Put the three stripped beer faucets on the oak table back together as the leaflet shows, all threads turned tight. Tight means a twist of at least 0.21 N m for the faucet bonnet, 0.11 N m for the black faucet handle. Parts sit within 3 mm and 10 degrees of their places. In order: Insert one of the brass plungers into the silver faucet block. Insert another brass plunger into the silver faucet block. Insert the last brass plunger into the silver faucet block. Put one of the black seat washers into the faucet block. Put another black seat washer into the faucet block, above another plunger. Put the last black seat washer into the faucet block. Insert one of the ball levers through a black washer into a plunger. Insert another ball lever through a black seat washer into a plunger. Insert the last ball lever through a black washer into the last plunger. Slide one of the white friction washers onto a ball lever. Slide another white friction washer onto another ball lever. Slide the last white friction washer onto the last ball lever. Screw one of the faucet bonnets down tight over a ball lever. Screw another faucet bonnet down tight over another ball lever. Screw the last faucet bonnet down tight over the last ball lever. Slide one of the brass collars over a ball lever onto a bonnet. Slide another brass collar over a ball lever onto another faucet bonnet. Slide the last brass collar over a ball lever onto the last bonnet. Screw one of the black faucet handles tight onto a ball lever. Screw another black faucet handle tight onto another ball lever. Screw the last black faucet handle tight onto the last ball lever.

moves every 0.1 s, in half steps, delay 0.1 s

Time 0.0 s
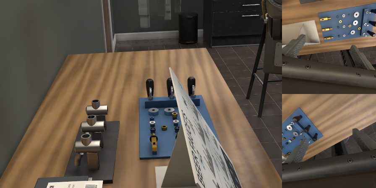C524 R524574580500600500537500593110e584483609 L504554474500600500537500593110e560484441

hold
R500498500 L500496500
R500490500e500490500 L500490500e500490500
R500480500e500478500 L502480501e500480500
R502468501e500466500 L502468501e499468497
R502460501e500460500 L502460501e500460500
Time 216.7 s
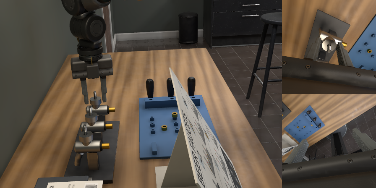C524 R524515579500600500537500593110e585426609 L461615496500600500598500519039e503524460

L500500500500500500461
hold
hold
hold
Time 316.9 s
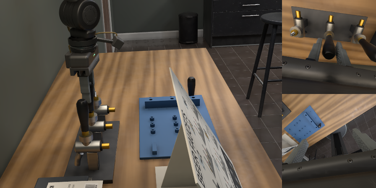C524 R524515580500600500537500593110e584425609 L461601471500600500498500400034e508507443

L500498500500386500500
L500500500500386500500
L500500500500388500500e500502500
L502500501500388500500e497496501
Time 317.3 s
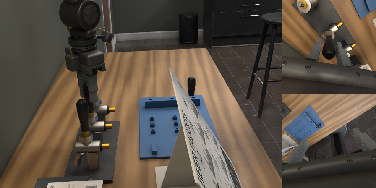C524 R524515579500600500537500593110e584425609 L461601471500600500570500428034e509510442

L499498502500386500500
L502500501501386498500e497500503
L503500499501388498500
L500498500500388500500e497490503
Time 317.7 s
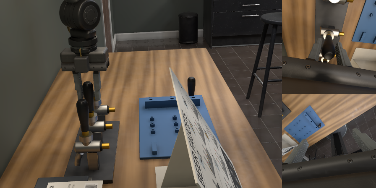C524 R524515580500600500537500593110e585426609 L461601471500600500600500499034e509510442

L501500498500388500500
L499498502500386500500
L502500501500386500500e498502499
L499500502500386500500
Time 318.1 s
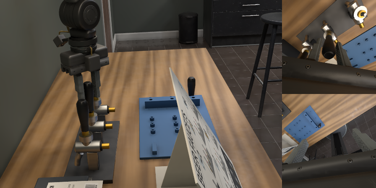C524 R524515580500600500537500593110e584425609 L461601471500600500571500571034e509510442

L500500500500388500500e497492503
L500498500500386500500
L500498500500388500500
L502502501500388500500e503512497
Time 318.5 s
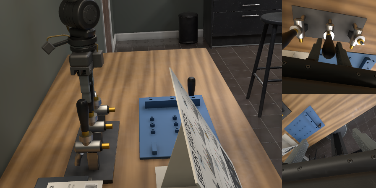C524 R524515580500600500537500593110e584425609 L460601471500600500499500600034e509509442

L500500500500412500500
L502500501500452500500
hold
hold
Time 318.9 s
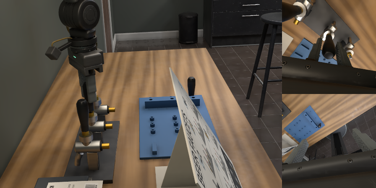C524 R524515579500600500537500593110e585426609 L461601471500600500450500587034e509511442

L500498500500502500466
hold
hold
hold
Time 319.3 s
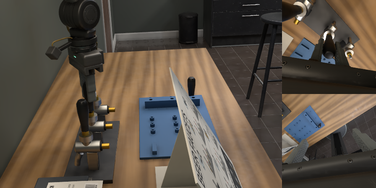C524 R524515580500600500537500593110e585426609 L461601471500600500451500587026e509511442

hold
hold
L500500500500524500500
L500500500500566500500
L500500500500598500500
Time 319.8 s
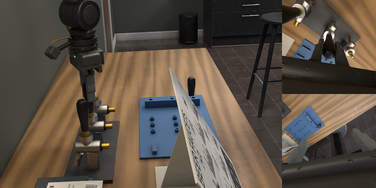C524 R524515580500600500537500593110e585426609 L461601471500600500461500592026e509511442

L500500500500610500500e497484503
L500500500500612500500
L499500502500612500500
L499500502500614500500
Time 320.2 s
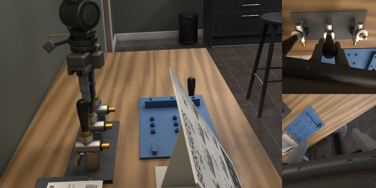C524 R524515580500600500537500593110e584425609 L461601471500600500536500593026e509509442

L499500502500614500500e496482505
L501500503500614500500
L501500503500612500500
L501502503500614500500
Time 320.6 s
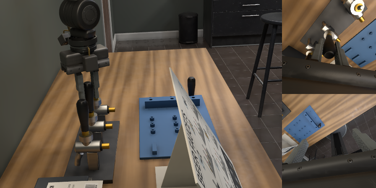C524 R524515579500600500537500593110e585426609 L461601471500600500592500540026e508506443

L501502503500614500500e496482507
L501502503500614500500
L501502503500614500500
L501502503500614500500
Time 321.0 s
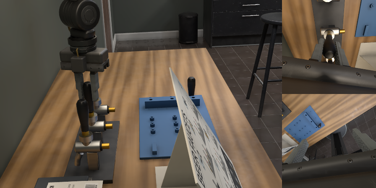C524 R524515579500600500537500593110e584425609 L460601471500600500589500453026e507502445

L501502503500612500500
L503502503500614500500e500500500
L503502503500614500500
L503502503500614500500e500504494
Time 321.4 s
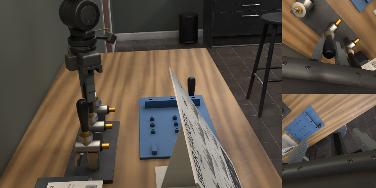C524 R524516579500600500537500593110e585426609 L460601471500600500529500404026e507500445

L504502501500612500500
L504502501500612500500e500504494
L504502501500614500500
L502502501500614500500e501508496
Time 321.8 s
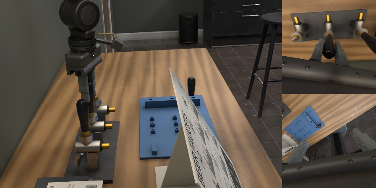C524 R524515580500600500537500593110e584425609 L460601471500600500452500412026e507500445

L502502501500614500500
L502502501500612500500e499504496
L502502501500612500500
L502502501500590500500
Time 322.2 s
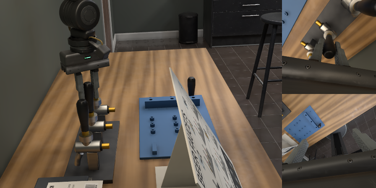C524 R524515580500600500537500593110e584425609 L460601471500600500407500463026e507501445

L502502501500546500500
L502502501500514500500
hold
hold
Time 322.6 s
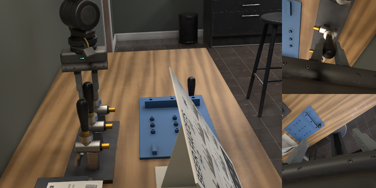C524 R524515580500600500537500593110e584425609 L461601471500600500400500494026e507500446

L502502501500542500500
L502502501500586500500
L502502501500610500500
L502502501500606500500
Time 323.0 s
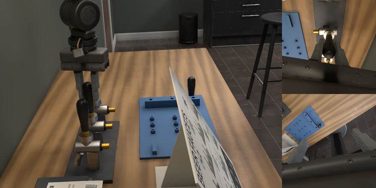C524 R524515580500600500537500593110e584425609 L461601471500600500405500531026e507499446

L500502500500570500500
hold
hold
L500502500500500500500
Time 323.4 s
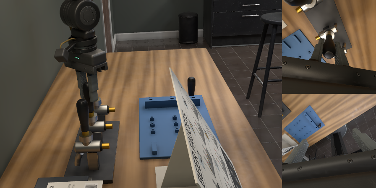C524 R524515580500600500537500593110e584425609 L461601471500600500425500566026e506497447

hold
hold
L500502500500498500510
L500502500500498500508
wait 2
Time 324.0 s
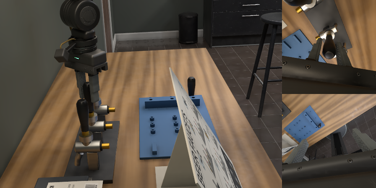C524 R524515580500600500537500593110e584425609 L461602471500600500425500566036e506497447

L500498500500476500500
L502498501500434500500
L502498501500402500500
L500500500500390500500
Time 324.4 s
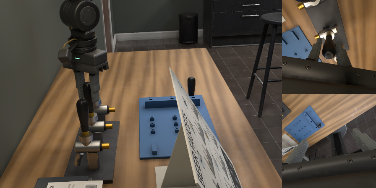C524 R524515580500600500537500593110e584425609 L461601471500600500413500550034e506498447

L498500499500386500500
L500500500500386500500
L502500501500388500500
L502500501500386500500
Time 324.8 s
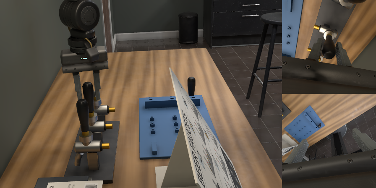C524 R524515579500600500537500593110e584425609 L461602471500600500403500475034e507502445

L500500500500388500500
L500500500500388500500
L500500500500386500500
L500500500500388500500
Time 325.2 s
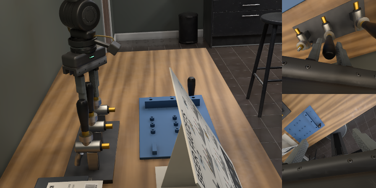C524 R524515580500600500537500593110e584425609 L461602471500600500459500409034e508507443

L500498500500388500500e501506498
L502500501500388500500
L499498502500388500500
L500500500498386499500
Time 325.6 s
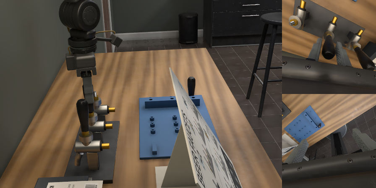C524 R524515579500600500537500593110e584425609 L461601471500600500527501404034e509508442

L500500500498388499500
L500502500500386500500e500500500
L502500501500388500500
L502498501500386500500e500496500
